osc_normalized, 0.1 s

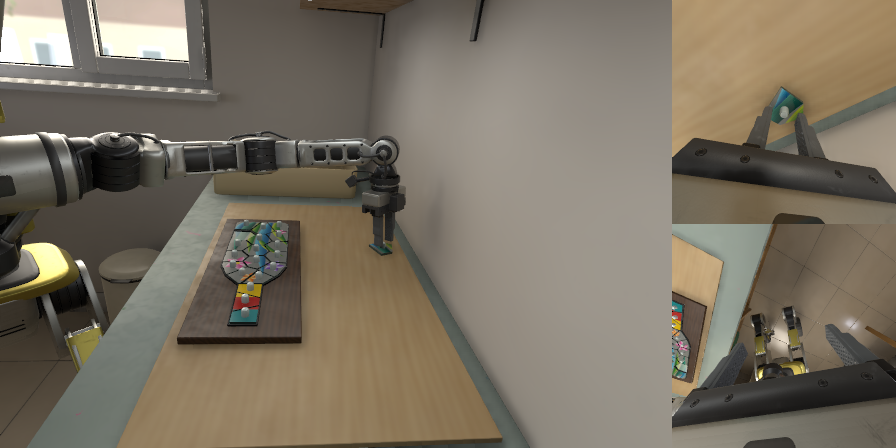R 320 -118 331, 0 0 -100, 0 -100 0, 110. L 359 691 39, 12 1 -99, -6 100 0, 33. Base. Camera 856 -6 431, -63 67 -39, 70 71 7

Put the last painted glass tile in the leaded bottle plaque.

[0.000, 0.000, 0.000, 0.000, 0.000, 0.000, -1.00, -0.003, 0.000, -0.012, 0.000, 0.000, 0.000, 0.41, 0.000, 0.000, 0.000]
